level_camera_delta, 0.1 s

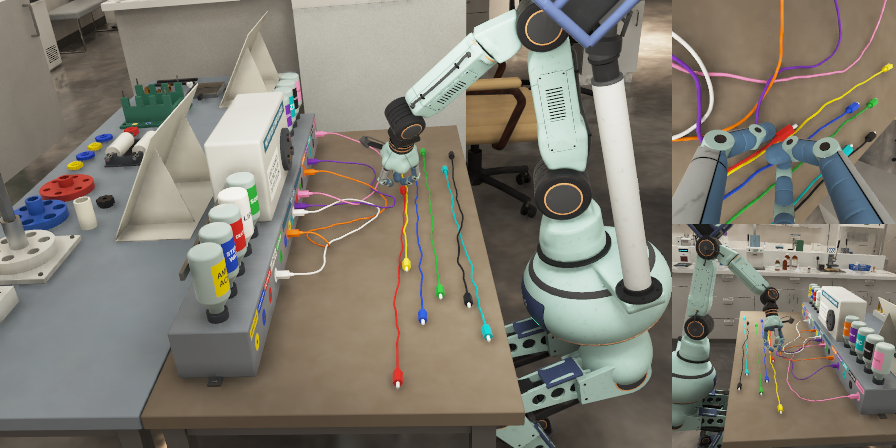R 91 713 1564, -7 82 57, 81 -28 51, 17, tips 0 -19 146, -10 -6 127, -17 9 147. Base. Camera 767, -4 47 88, 100 9 0

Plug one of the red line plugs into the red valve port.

R511508513500508500500t500500500i500500500m500500500
